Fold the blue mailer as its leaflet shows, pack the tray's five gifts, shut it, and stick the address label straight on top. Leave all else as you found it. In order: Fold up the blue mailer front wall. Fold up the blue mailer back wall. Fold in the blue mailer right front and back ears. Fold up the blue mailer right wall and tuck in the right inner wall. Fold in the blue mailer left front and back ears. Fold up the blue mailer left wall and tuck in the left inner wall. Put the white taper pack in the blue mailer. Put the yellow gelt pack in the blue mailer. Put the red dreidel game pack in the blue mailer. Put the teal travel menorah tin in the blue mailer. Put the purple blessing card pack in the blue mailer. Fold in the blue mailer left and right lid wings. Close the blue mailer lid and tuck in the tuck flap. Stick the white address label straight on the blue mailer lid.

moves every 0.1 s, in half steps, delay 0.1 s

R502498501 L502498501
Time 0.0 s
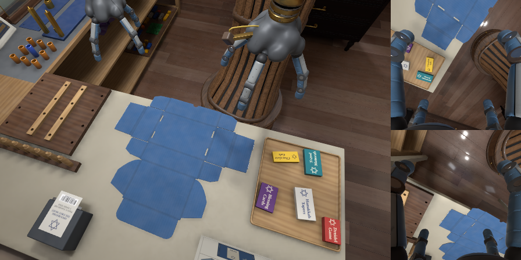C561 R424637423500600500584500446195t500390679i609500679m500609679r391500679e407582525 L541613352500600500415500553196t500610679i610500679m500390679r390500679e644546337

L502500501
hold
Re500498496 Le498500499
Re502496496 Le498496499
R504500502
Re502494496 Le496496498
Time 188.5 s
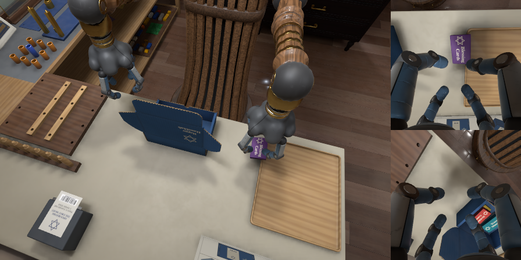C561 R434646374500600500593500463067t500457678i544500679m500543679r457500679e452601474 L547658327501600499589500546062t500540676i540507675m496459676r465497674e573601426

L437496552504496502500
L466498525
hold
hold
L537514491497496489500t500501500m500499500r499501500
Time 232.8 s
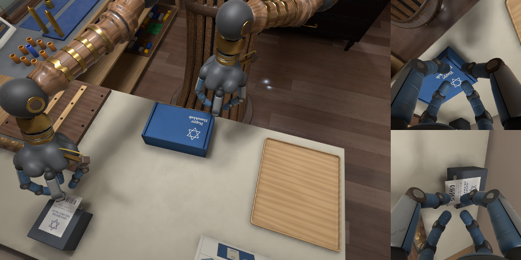C561 R402651287487590459413469460034t500472677i526500677m500526677r473500677e461582408 L515647353494599491597504476035t500527678i527500677m500473677r473500678e596599427

Rt500505498i491500496m500491496r507500497 L518498485502532496500t500502502i503500502m500498502r498500502
Rt500501500i501500500m500500499r500500501 L516496484502532496500t500501500i500501500m500501500r501500500
Ri501500501m500501501r500500501 L517496482502532496500t500497499i495500498m500505498r506500498
Rm500505502r497500502 L519498483503534495500t500497500i498500500m500502500r502500500e489500487
L519498483501534494500t500498499i498500499m500503499r503500499
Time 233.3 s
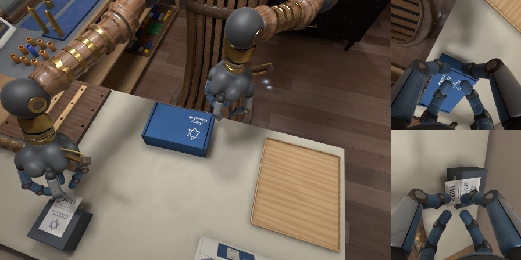C561 R402651287487590458413469461033t500473678i526500678m500526678r473500679e461582408 L521646348495600495585502448031t500526678i525500677m500476677r476500677e595599425

Ri501500500 L519498483500534496500t500501501i503500502m500498502r498500502
L519498481502536496500t500499500i499500500m500501500r501500500
L519498481502536496500t500495498i493500497m500507497r507500497
L519498481502534496500t500501500i501500500m500501500r501500500
L519500483501534494500t500501501i501500501m500498501r498500501
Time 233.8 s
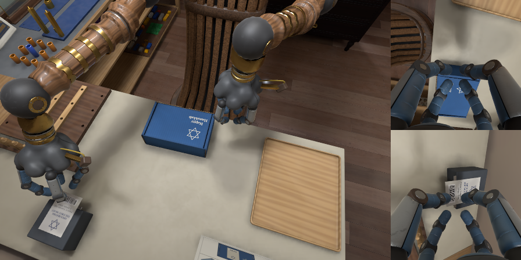C561 R402651287487590458413469461035t500473679i528500679m500527679r472500679e461582408 L526646342498600499562501422024t500522677i522500676m500479677r479500677e592599421

L510500490500522496500
hold
L501498503i500500501
hold
R499502502
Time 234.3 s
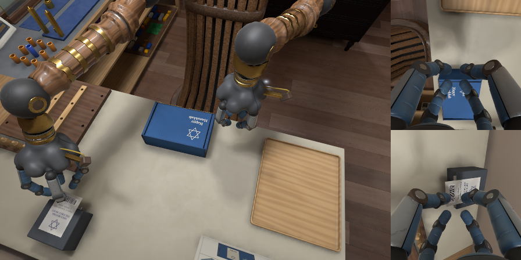C561 R402651287487590458413469461035t500473679i528500679m500527679r472500679e461582408 L528646340500600500551500414030t500525679i525500679m500475679r476500679e591599420

R495524497511500497500
R488546493522500494500
R488548493519500494500
R494544499509500496500
R498534504500500500500
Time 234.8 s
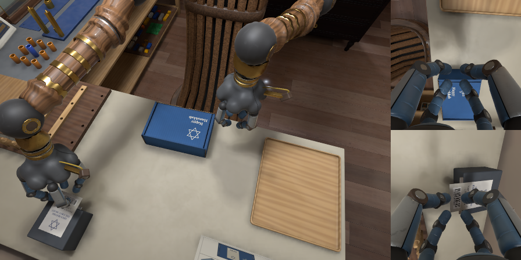C561 R400661286490595469413477457035t500473679i528500679m500527679r472500679e456575399 L528646339500600500551500414030t500525679i525500679m500475679r476500679e591599420

R500524504492500502500
R502518505481500506500
R502514505470500509500
R501512507467500510500
R500510504467500510500t500502500i499500500m500499500r502500500
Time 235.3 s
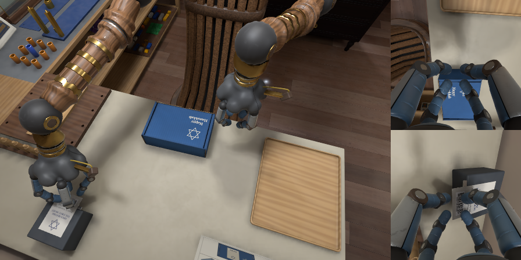C561 R400667286486588455414467462035t500472679i528500679m500528678r472500679e457580406 L528646340500600500551500414030t500525679i525500679m500475679r476500679e591599420

R500508500475500509500t500504500i496500500m500496500r505500500
R497504496484500505500t500504500
R497502496492500502500t500504500i492500500m500492500r505500500
Rt500505500i496500500m500496500r506500499
Rt500499500i495499500m499496500r501500499
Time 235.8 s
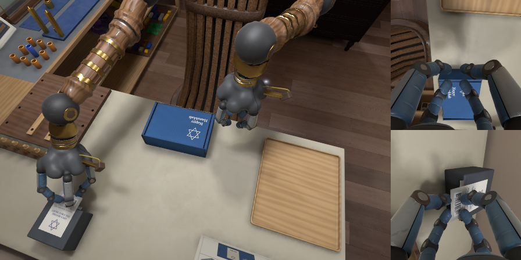C561 R400667284481579441416456468027t500476679i524501679m501523679r476500680e459587416 L528646340500600500551500414030t500525679i525500679m500475679r476500679e591599420

Rt500499500i494499500m499494500
hold
Rt500506498i495500497m500495497r507501497
Rt500516492i482500489m500483489r521501489
Rt500525486i470499479m500471479r533501480
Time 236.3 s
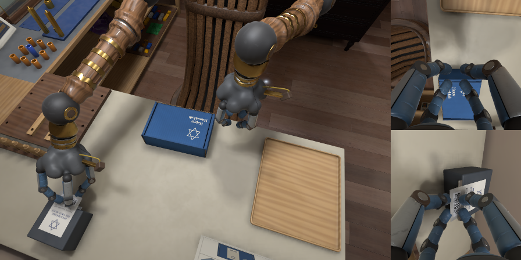C561 R400667284481578441416456468026t500476679i521501679m501521680r476499679e459587416 L528646340500600500551500414030t500525679i525500679m500475679r476500679e591599420

Rt500526484i469497478m497469478r537500476
Rt500525485i478495485m496479486r534497478
Rt500522486i476498483m498477484r531498479
R498512504
Rt500518488
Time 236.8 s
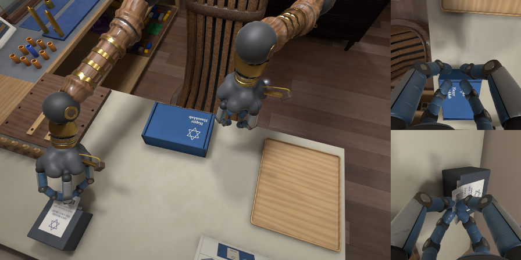C561 R400666284481578440416455469008t500484676i512502673m502512673r484502676e460587417 L528646340500600500551500414030t500525679i525500679m500475679r476500679e590599420

hold
hold
Rt500516490r527499481
hold
hold
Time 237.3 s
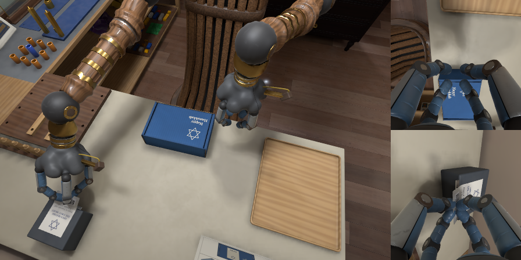C561 R400665284481577439416455469006t500486674i512502673m502511673r486500675e459587417 L528646340500600500551500414030t500525679i525500679m500475679r476500679e590599420

R501508507
R501496510
R502478513504500497500
R504458518498500499500e513508514
R505434523489500503500i479500485r523500483
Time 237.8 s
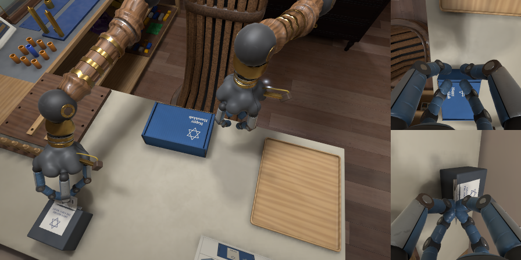C561 R400662284481578440416456469001t500489673i509500672m500510672r489500674e460588418 L528646339500600500552500414030t500525679i525500679m500475679r476500679e591599420

R511424526484500505500
R533440541484500505500
R556460556486498504500
R566470563489498503500
R567472566489498503500
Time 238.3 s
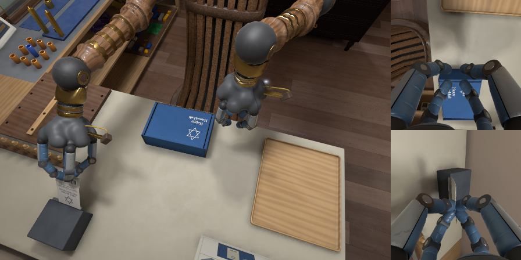C561 R409646295478569431418449475001t500489673i510500672m500509672r489499673e463596438 L528646340500600500551500414030t500525679i525500679m500475679r476500679e591599420

R567476566489498503500
R567478566490498501500
R567480566490498501500
R565484565492498502500
R566490563492498502500
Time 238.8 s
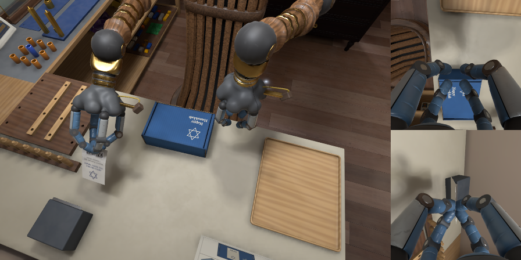C561 R427640313477562425420444479001t500489673i510500672m500509672r489499673e453601468 L528646340500600500551500414030t500525679i525500679m500475679r476500679e590599420

R566494563493498501500
R567496566493496501500
R566498568493496501500e461488563
R566502575495498502500r522502484e462486561
R570504581495498502500e469484561
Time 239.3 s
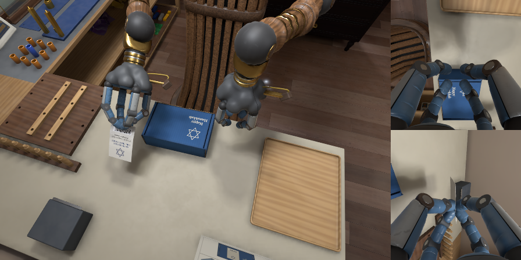C561 R445638331478556420421442481001t500489673i510500672m500509672r489499673e442599488 L528646340500600500551500414030t500525679i525500679m500475679r476500679e590599420

R569506583493498501500e476482560
R568508580493498501500e481482556
R566510575495498502500e487484545
R562510566496498503500e491488534
R556512549496498503500
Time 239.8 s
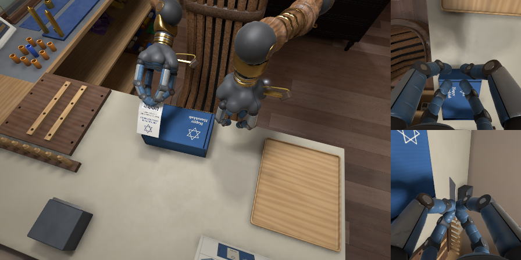C561 R463640352479551417422439482001t500489673i510500672m500509672r489499673e435594504 L528646340500600500551500414030t500525679i525500679m500475679r476500679e590599420

R551514532
R542520514t500510493i482500487m500482488r519502486
R535524499t500506496i488500492m500489493r513503491
R529532489
R527536485
